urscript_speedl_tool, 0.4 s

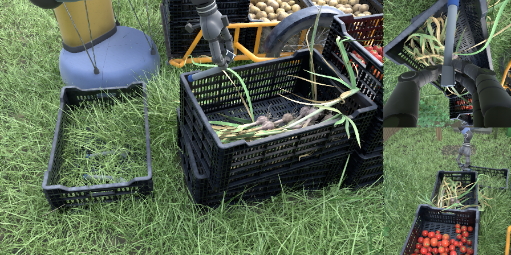R 121 656 963, 35 93 -7, 24 -2 97, 15, tips 0 -18 176, 15 18 176, -15 21 178. Camera 1251, 1 71 71, 100 -2 0

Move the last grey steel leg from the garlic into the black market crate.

speedl(in_tool([0.217, 0.045, -0.077, -0.04, 0.01, -0.12]), a=5)
rq_move(254)
set_thumb([0.000, 0.000, 0.000])
set_index([0.000, 0.000, 0.000])
set_middle([0.000, 0.000, 0.000])
